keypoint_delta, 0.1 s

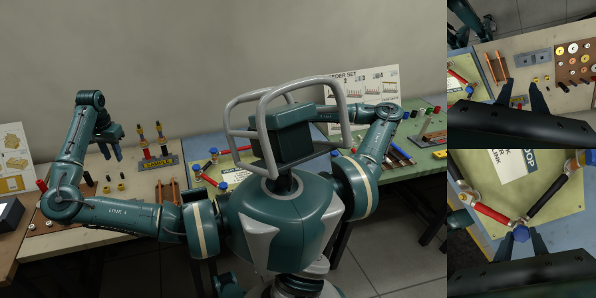R 228 723 853, 0 100 1, -10 -1 100, 34. L -400 555 692, 1 100 0, -98 1 21, 33. Base. Camera 822, -3 62 79, 100 6 0

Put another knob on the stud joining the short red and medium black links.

R502499499500500512502500488 L500500500 B500500500
